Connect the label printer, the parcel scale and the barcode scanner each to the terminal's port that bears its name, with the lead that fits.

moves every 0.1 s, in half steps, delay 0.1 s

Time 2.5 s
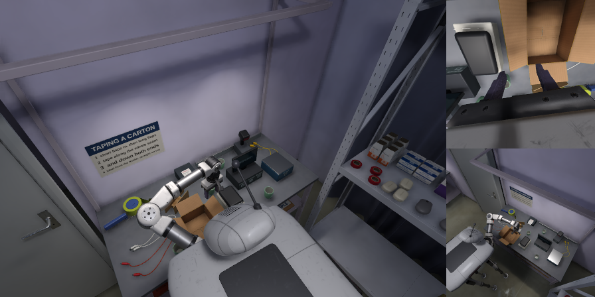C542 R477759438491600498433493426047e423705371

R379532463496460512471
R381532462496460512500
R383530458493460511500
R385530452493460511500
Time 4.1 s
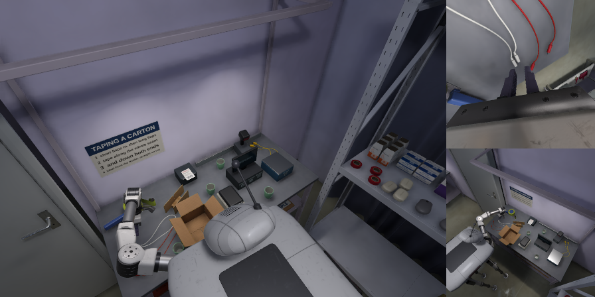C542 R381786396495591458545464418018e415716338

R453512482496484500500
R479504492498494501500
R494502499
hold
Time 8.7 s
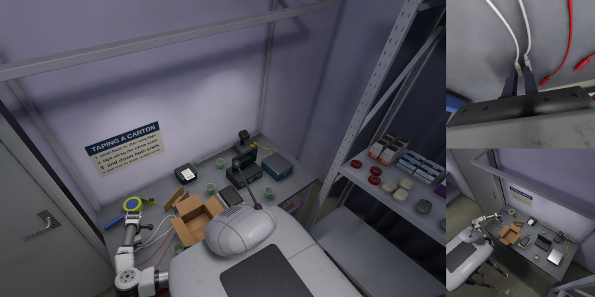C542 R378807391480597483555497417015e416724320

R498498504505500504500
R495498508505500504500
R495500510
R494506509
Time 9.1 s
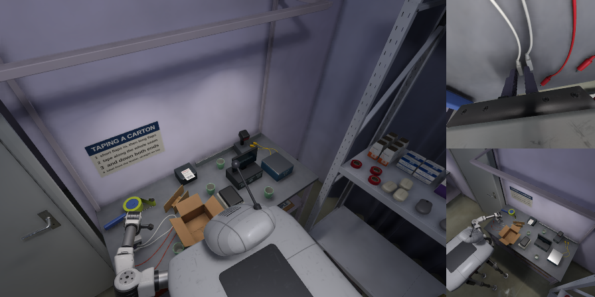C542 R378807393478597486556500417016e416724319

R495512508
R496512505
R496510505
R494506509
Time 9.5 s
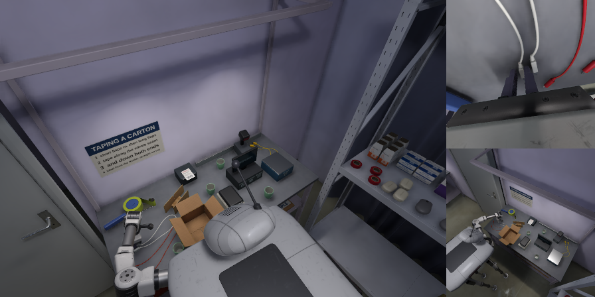C542 R377809394478597486556500417016e415726321

R492502514
R491500515
R491500513
R494500509
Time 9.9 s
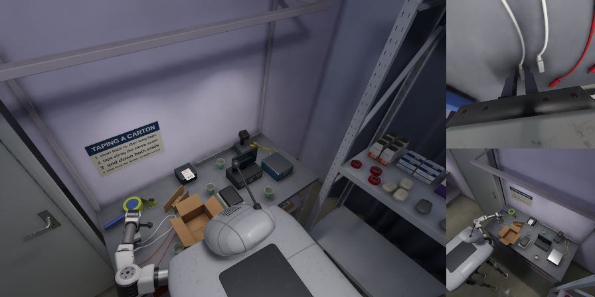C542 R375809397478597486556500417016e414726324

hold
R500494500
R501490497
R501482497
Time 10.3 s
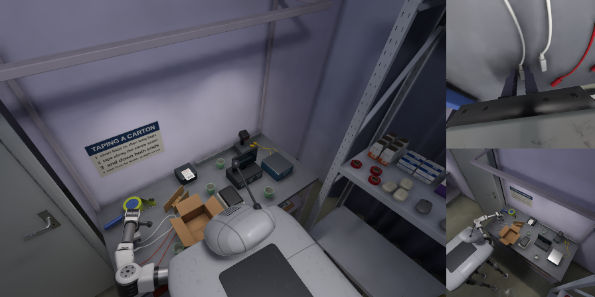C542 R375808397478597486556500417016e414726324

R502476499497500499503
R498478501489500493500
R496482505479500485500
R495484508471500480500
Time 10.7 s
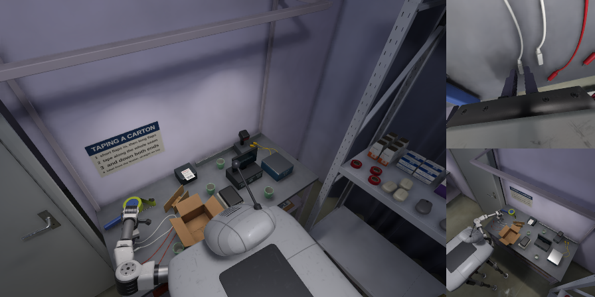C542 R374803397483596478555490417016e414724329

R495484508471500480500
R496482505472500482500
R496482505473500484500
R498490504484500489500
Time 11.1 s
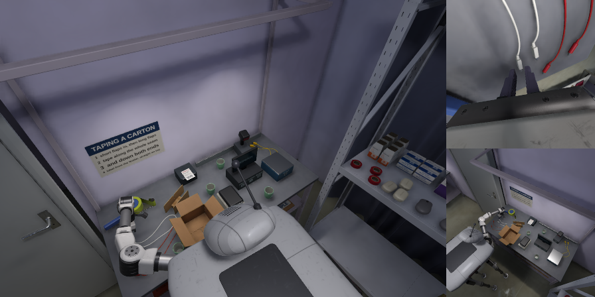C542 R373800399497591458552466422019e413724345

hold
hold
hold
hold
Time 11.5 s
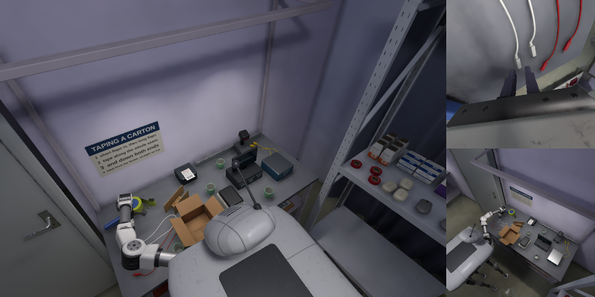C542 R373800399498590456551463422019e413725347

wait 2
R496516498500504500500
R493532497498510501500
R494536499
R497528499
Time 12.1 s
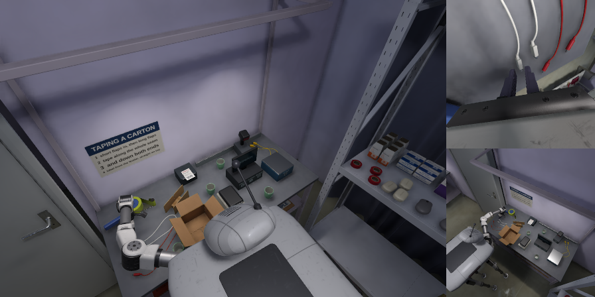C542 R372804398496590456548463421019e412727347

R500522500
R502518499
R502510496
R505504492
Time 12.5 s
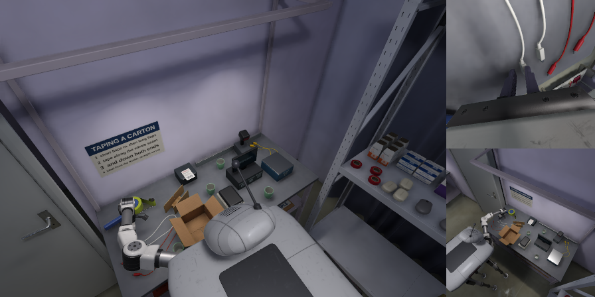C542 R372808398496590456548463421019e412729347

R505504490
R505506490
R505508490502500499500
R504510491506500501500
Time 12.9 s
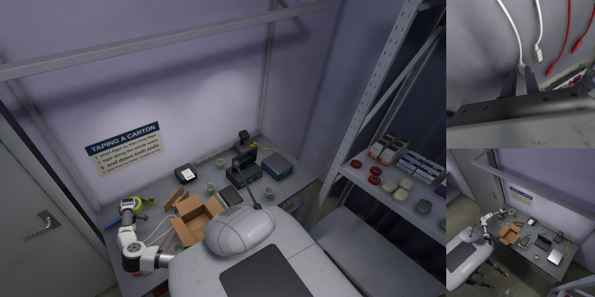C542 R373808397496589456548463421019e412728345

R503512493514500508500
R501512494526500515496
R501510494533502519500
R501504494533502519500
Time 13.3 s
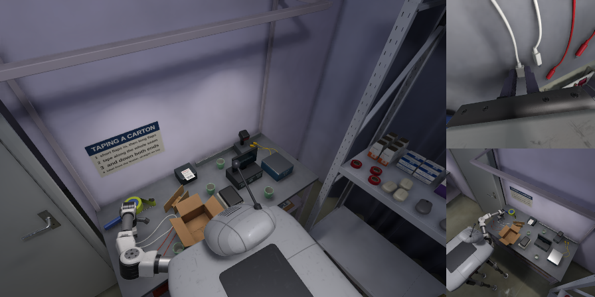C542 R374810395489594468550477417019e413726333

R502502496526500515500
R502500499515500509500
R502500499508500505500
hold
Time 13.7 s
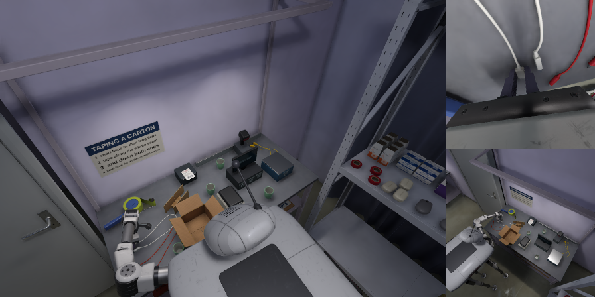C542 R374810395480596483551496414017e415725324

hold
hold
hold
hold
R501504497504500502500
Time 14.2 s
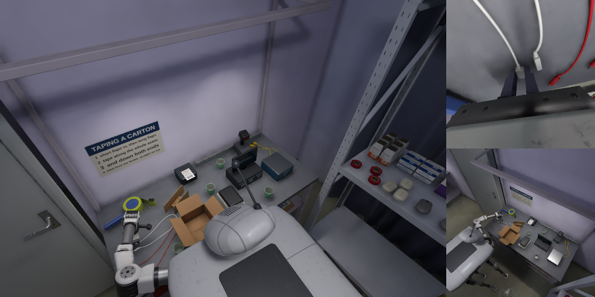C542 R375810394479597484551497414017e415725323

R501508497507500503500
R502512496
R501516497
R501516497
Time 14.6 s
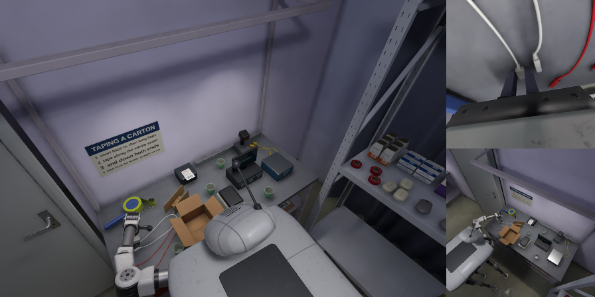C542 R375811394477597487551500414017e415726321

hold
hold
R501498497500500500492
R501478497500500500492
R500442500498502501492
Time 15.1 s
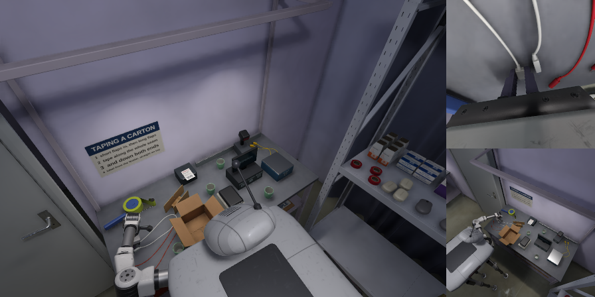C542 R375808394478597487551500414016e415725320

R500412500498504504500e510456494
R503390501495512510500e517438489
R503376501492520517500e522426491
R504366502489530524500e523442481
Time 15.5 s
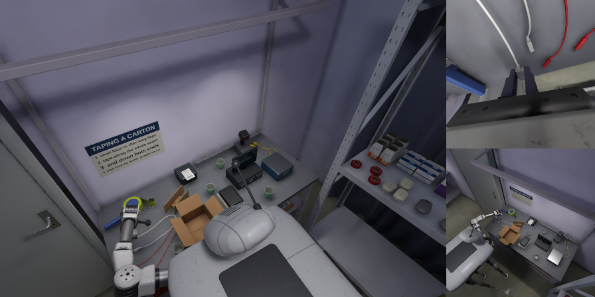C542 R375787394469594486543501410016e419712318

R507366503487538532500e517478468
R505364504487542536500e515496460
R506364506491542539500e520490457
R507362507495544541500e522492453
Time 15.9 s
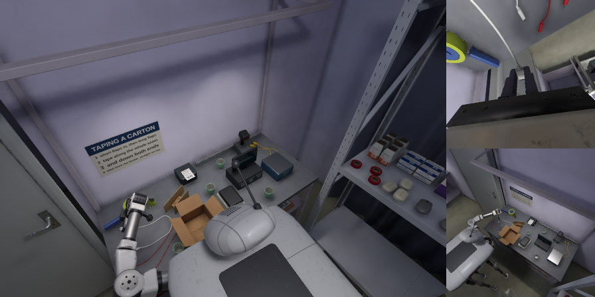C542 R377753395439579494510501400016e423708310

R507360507498544542500e529486449
R506360510502544541500e530494446
R509360511506544539500e523514447
R510360512508544540500e522522446
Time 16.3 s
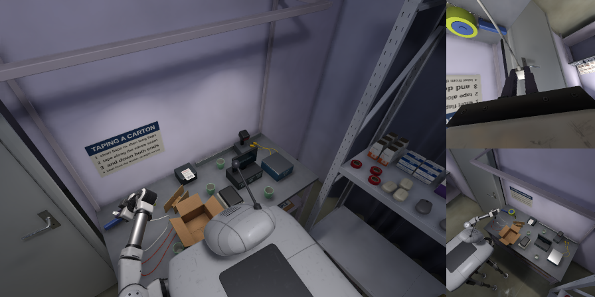C542 R379727396422560516481500402016e429707299

R510358512513544539500e527520445
R512360511516544537500e525526449
R514364510518544536500
R513380509518538532500e518522465
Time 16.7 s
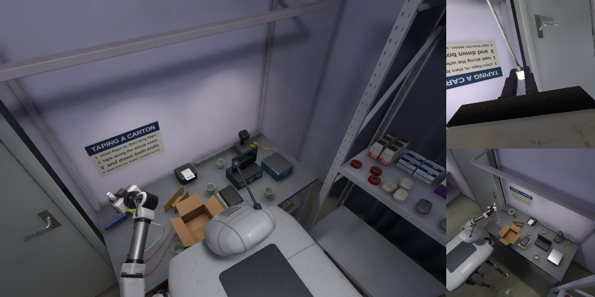C542 R382697399419535547450500413016e434712289

R511400507518530524500e513518475
R509428506515522516500e504516488
R505454504509516511500
R501478502
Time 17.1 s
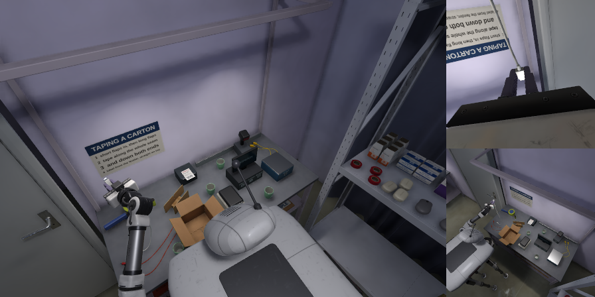C542 R384680400425518563436500423016e436715286

R500494500501502502500
hold
hold
hold
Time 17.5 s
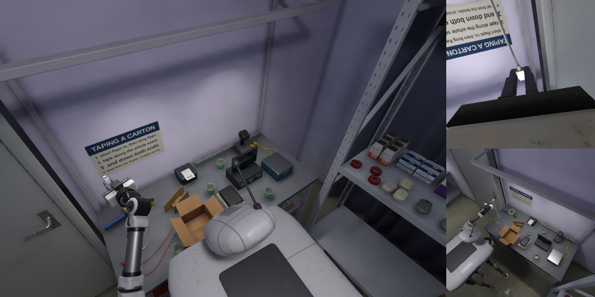C542 R384679400425517564435500424016e436715285

hold
hold
hold
R498500501
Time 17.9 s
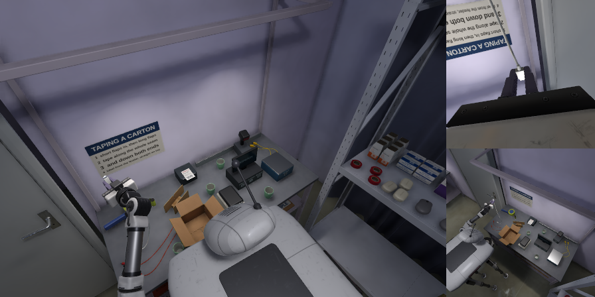C542 R384679400425518564435500424016e436715285

R496498505
R496490509
R499480513
R503462519
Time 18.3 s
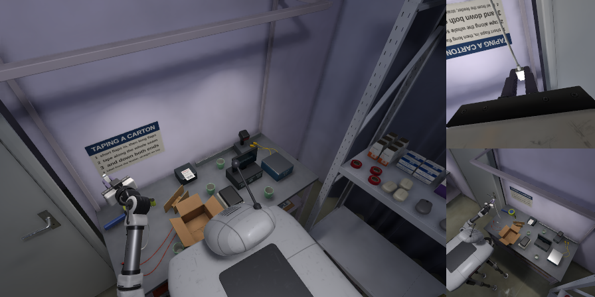C542 R384676402425518564435500424016e435713287

R507446526
R512432535500502500500
R515422543
R520414551501504502500e481454567
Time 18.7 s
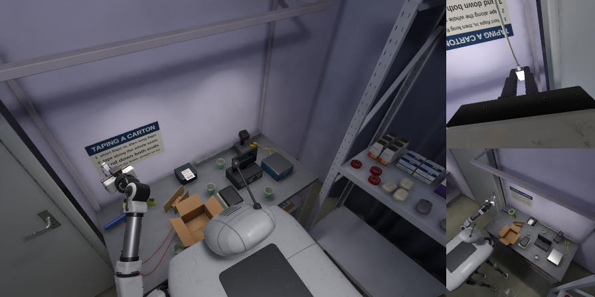C542 R386663409426518565434500425016e434702296

R526412559501508502500e461478591
R532418570500510500500e453490613
R539426577500510500500e464484615
R549436585501512502500e476482615
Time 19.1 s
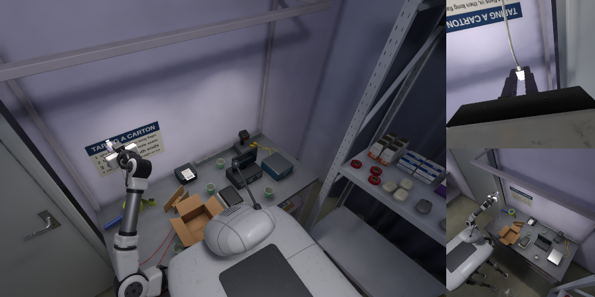C542 R393645424431518570429500430016e425697318

R555446591501514502500e489476606
R562460598500516500500e495482608
R571470604499518498500e498490617
R577480607499518498500e505494613
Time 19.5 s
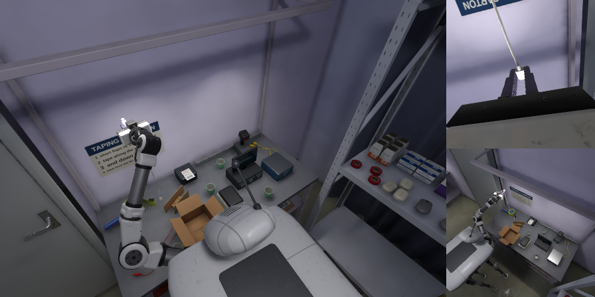C542 R406636445440519578421500439016e424693343

R580490608500520500500e513496610
R584498608497520499500e519500604
R587504608497520499500e527496594
R591506606497520499500e531502598
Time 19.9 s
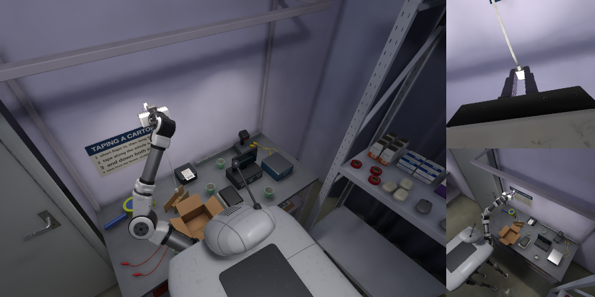C542 R424635468452521585413500451016e428692366

R591508603499522498500e536508598
R590510602497522499500e542502585
R587508596497522499500e545494571
R581508586497520499500e545494564
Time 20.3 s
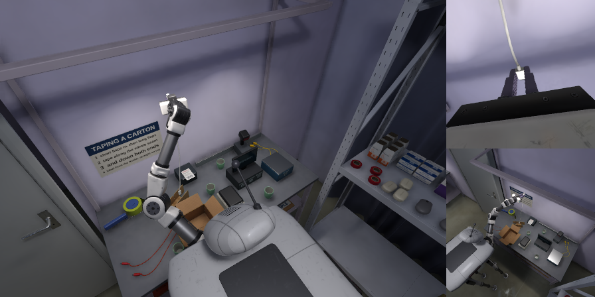C542 R443637490466523591406500466016e437692385

R572516580496520498500
R566530572493520497500
R564544564492518498500
R563564550487514499500
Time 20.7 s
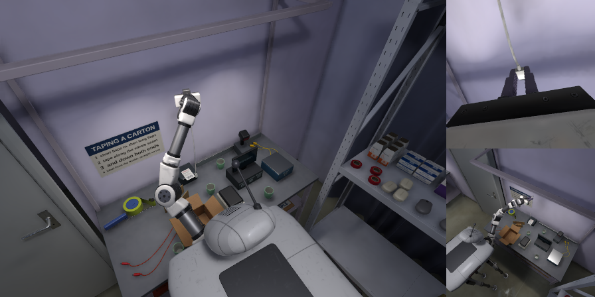C542 R458643506480528594402500479016e445693396

R562582539485512498500e510530534
R562598527481508496500e504536528
R558612518478504495500e498536523
R559616503476502496500e495534518
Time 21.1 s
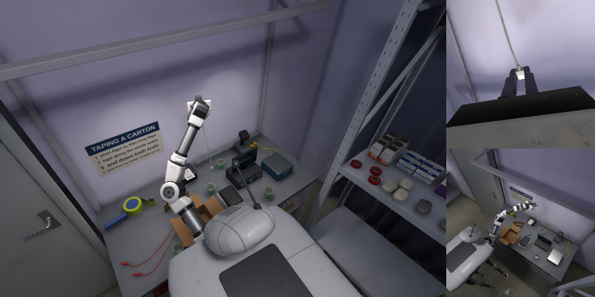C542 R471663513487541590401500485016e446699402

R557616490476498496500e495532515
R557612478476494496500e499526513
R557606471476490496500e501522513
R559600463476488496500e507516515
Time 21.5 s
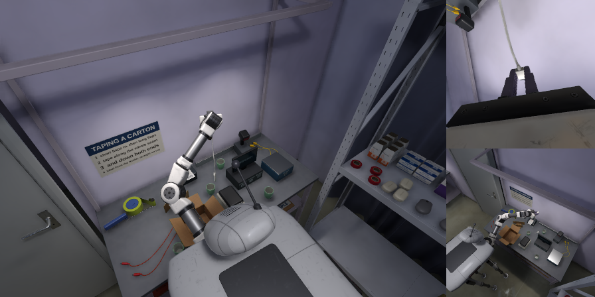C542 R484688509484556581402500481016e445706405

R562596456478486495500e511516517
R567594453478486495500e514506515
R571596451477486493500e518502517
R573600447479486492500
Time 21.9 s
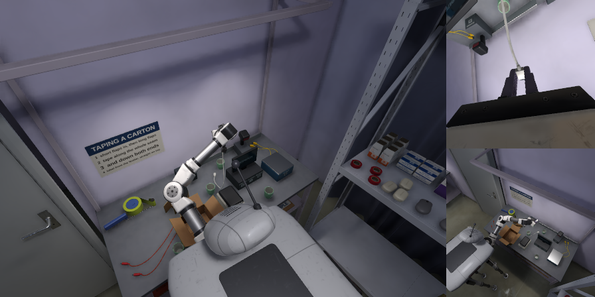C542 R498709499479569569404500471016e448708408

R573606447479486492500
R572608452480486494500
R570610458481486493500e529508524
R570612465481488493500
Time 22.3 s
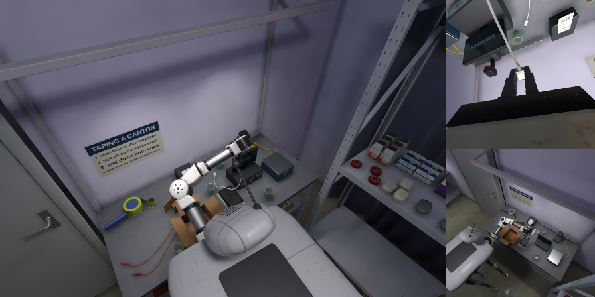C542 R513733489476579556408500461016e453712413

R569614471482488490500e534518528
R568616476483488492500e537520529
R565614483486488492500
R561614488487490491500
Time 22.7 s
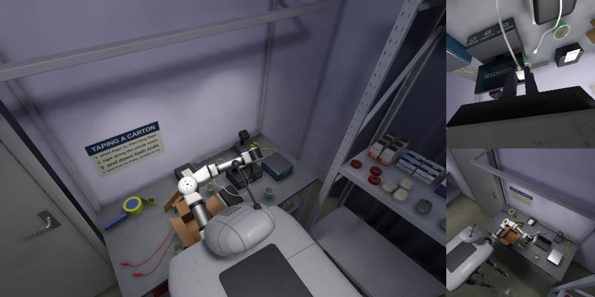C542 R528758484476587543412500452016e462717420

R557614493487492491500
R553610497489494493500
R549602500492494495500
R544590503495494496500
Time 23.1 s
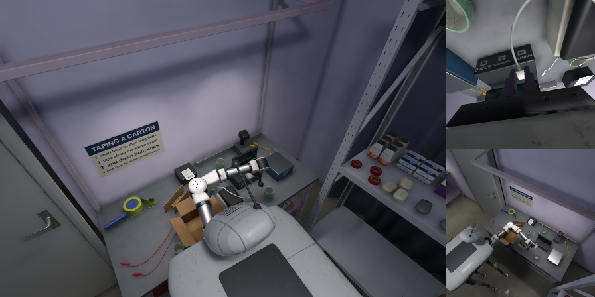C542 R540781483478591535415500447016e470729427

R539574506495496496500
R534558512495498496500e535542514
R529542512496498498500
R524526511
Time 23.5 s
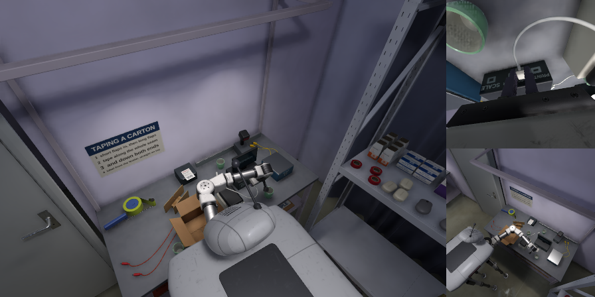C542 R547795485480593530417500445016e478737430

R520512509
R517504508
R511502507
R507500503
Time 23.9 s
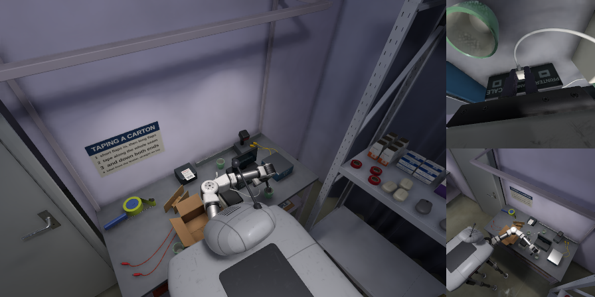C542 R551797487480593530417500445016e482738431

hold
hold
hold
hold
R487502494
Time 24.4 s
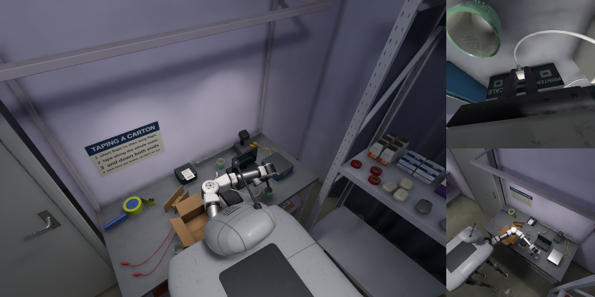C542 R551797487480593530417500445016e482738431

R471506488499498498500
R456510483
R449514483
R449522487500498500500
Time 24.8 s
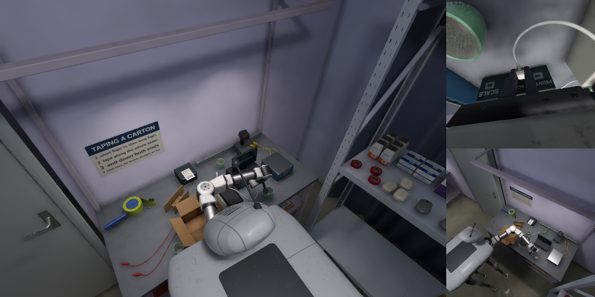C542 R543798484480593530417501444016e474738428

R454526494
R465520505
R479512511
R491506508
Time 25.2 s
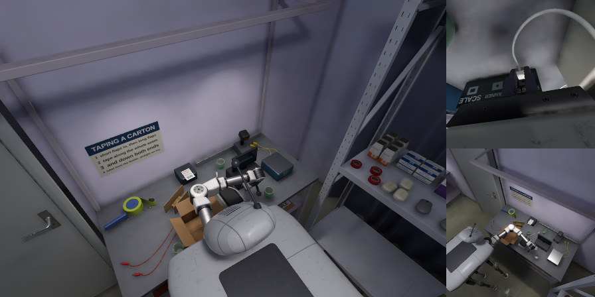C542 R535803484480593530418501443016e468740426

hold
hold
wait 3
R498500504
R495500508
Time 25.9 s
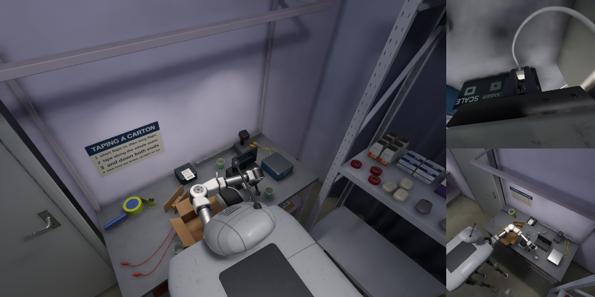C542 R535803485480593530418501443016e468740426

R494500509
R494500509
R494500509
R495498510
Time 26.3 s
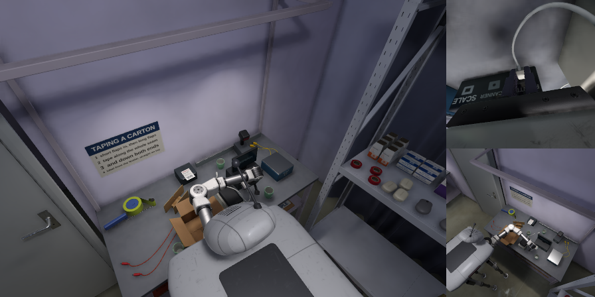C542 R534803486480594529417500444016e468740426

R491498513
R491498515
R489498516
R488498519504500502500
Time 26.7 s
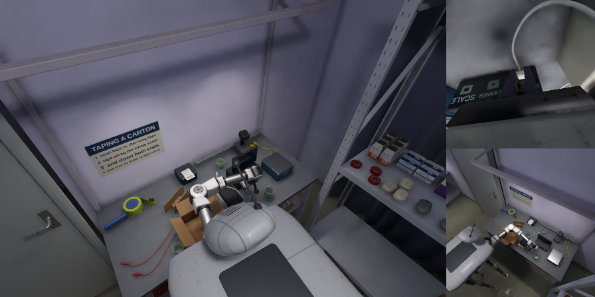C542 R533803487481594528417500444016e467740426

hold
R500500500500500500500
R500500500503500501500
hold
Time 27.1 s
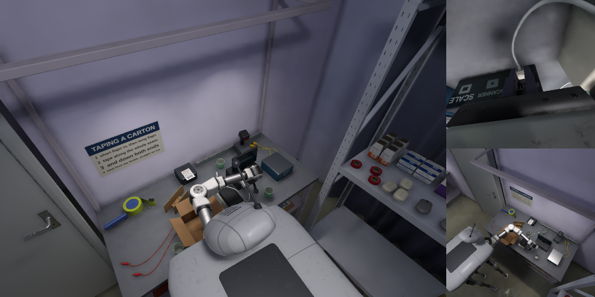C542 R533803488481594529417500444016e467740426

hold
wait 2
R499498503
R500498500501498502500
R502498499
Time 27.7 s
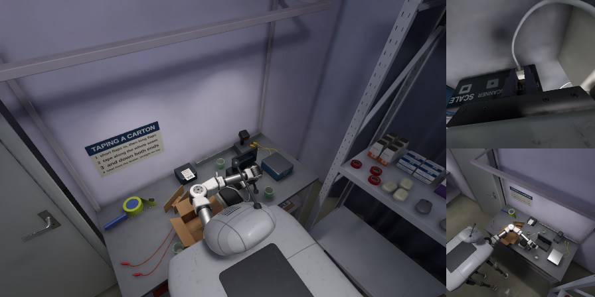C542 R533803488480594529418500443016e468740426

hold
hold
R502498499501500502511
hold
hold
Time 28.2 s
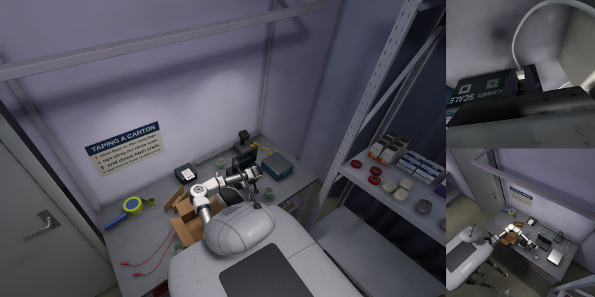C542 R533803488479593530418500443016e468740426

hold
hold
hold
R501490497
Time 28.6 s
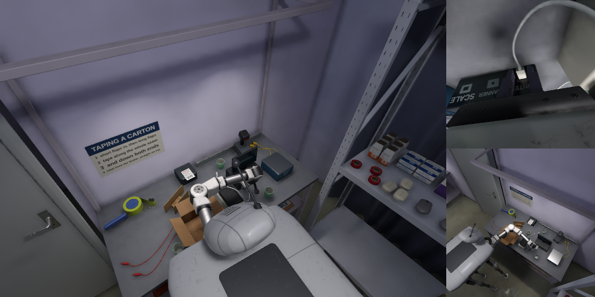C542 R533803488479593530418500443027e468740426

R503470493501502497500
R505442492501506494500
R504414491502514489500
R497396495503520486500
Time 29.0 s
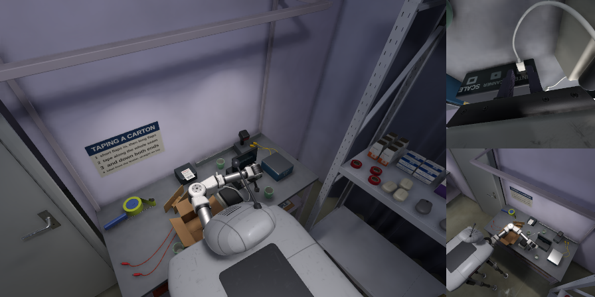C542 R534791486485594532415504448027e464734424

R484388505501520487500e459460476
R475388516502516489492e468466480
R470388524501514490500
R465390527499512491500
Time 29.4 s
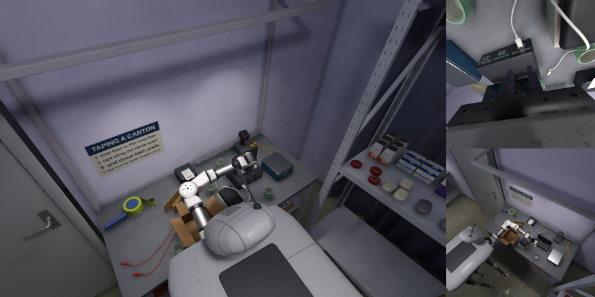C542 R529767489497594535409512460026e457725420

R460392530500512493500
R452400537502512492500
R444410542501514490500
R433432552500516488500
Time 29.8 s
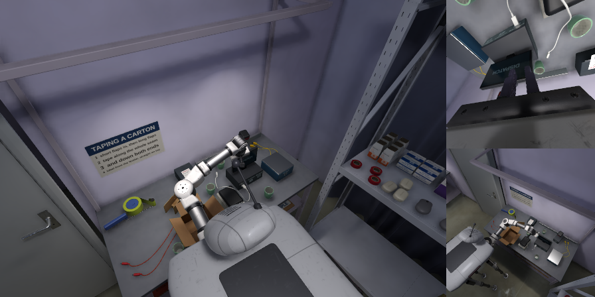C542 R519745496507593535407519469019e454718416

R422464561501520487500
R418506561500522486500
R425550554500520488500
R439584546499516491500e487564501
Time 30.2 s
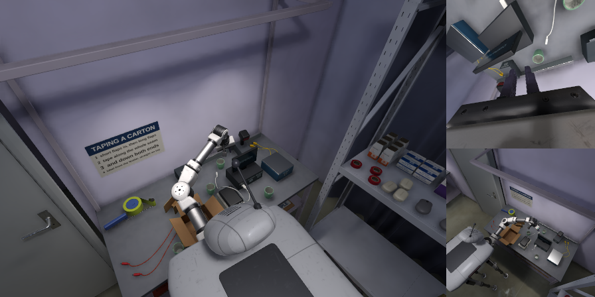C542 R501747510523592532405529485019e451723415

R451602535500512493500e487568501
R462608529500510493500e489570498
R467612523500508496500
R472614520500508496500
